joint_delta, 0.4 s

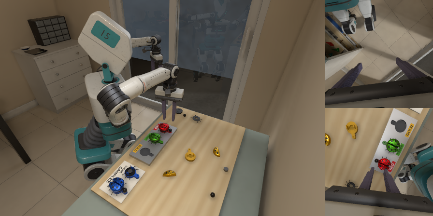R joints 14 138 11 121 -36 87 159, 283 -317 98, -1 -1 -100, -75 66 0, 36. L joints 126 40 -99 93 -62 103 -126, 440 201 89, 0 0 -100, 0 100 0, 128. Torso joints 103. Base. Camera -49 -956 672, 34 74 -58, 91 -42 -1

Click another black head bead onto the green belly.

R206498740347432503364500 L500500500499501500499500 B500500500
